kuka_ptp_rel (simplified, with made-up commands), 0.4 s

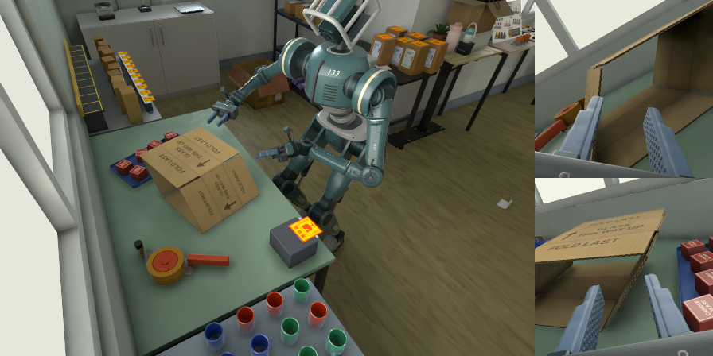R joints -11 56 -7 123 26 -9 -154, 490 -255 144, 89 44 -9, 44 -90 1, 40. L joints 14 25 -65 117 -67 -55 -139, 444 15 106, 97 -24 10, -12 -74 -66, 40. Torso joints 319. Base. Camera 1061 820 880, -47 -58 -66, -78 62 1

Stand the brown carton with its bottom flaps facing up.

R: PTP_REL {A1 -1.77, A2 -18.16, A3 2.84, A4 0.69, A5 -6.75, A6 -5.47, A7 4.95}
L: PTP_REL {A1 -1.34, A2 -6.30, A3 1.97, A4 -1.90, A5 0.01, A6 -7.35, A7 -2.08}
